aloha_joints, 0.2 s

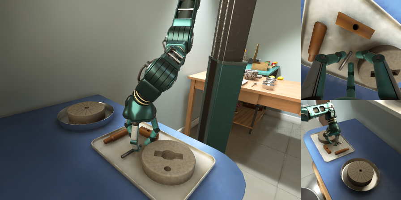R joints -77 38 42 -36 -99 -65, 248 435 29, 0 0 -100, -78 62 0, 30, tips 0 -23 152, 20 12 152, -20 12 152. Torso joints 747. Base. Camera 189 869 347, 6 -93 -36, -100 -8 3
[-1.339, 0.671, 0.740, -0.629, -1.722, -1.131, 0.20, 0.000, -0.023, 0.152, 0.020, 0.012, 0.152, -0.020, 0.012, 0.152, 0.747, 0.000, 0.000, 0.000]

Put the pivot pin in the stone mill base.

[-1.341, 0.688, 0.665, -0.623, -1.672, -1.094, 0.20, 0.000, -0.023, 0.152, 0.021, 0.011, 0.152, -0.021, 0.011, 0.152, 0.747, 0.000, 0.000, 0.000]
